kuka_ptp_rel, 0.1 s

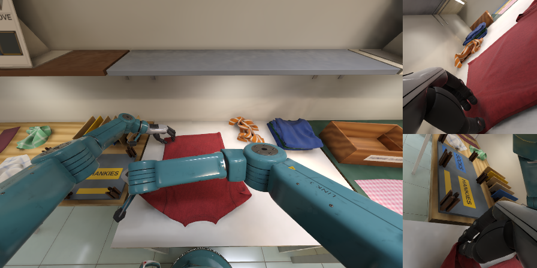R joints 72 -12 -93 88 35 -69 54, 357 222 854, 0 0 -100, 62 78 0, 0, tips 15 41 124, 23 52 126, 5 40 122. L joints 71 21 -73 26 132 -61 -95, 633 172 802, 10 -29 -95, -30 90 -31, 24, tips 15 -27 124, 21 -66 125, 4 -66 125. Torso joints 283. Base. Head 0 46. Camera 158 0 1339, 70 0 -72, 0 -100 0

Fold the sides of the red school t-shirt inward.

R: PTP_REL {A1 -0.64, A2 -1.41, A3 0.22, A4 -2.33, A5 0.00, A6 0.72, A7 -1.36}
L: PTP_REL {A1 0.00, A2 0.13, A3 -0.04, A4 0.32, A5 -0.04, A6 0.12, A7 0.16}
L: GRIP(25.3)
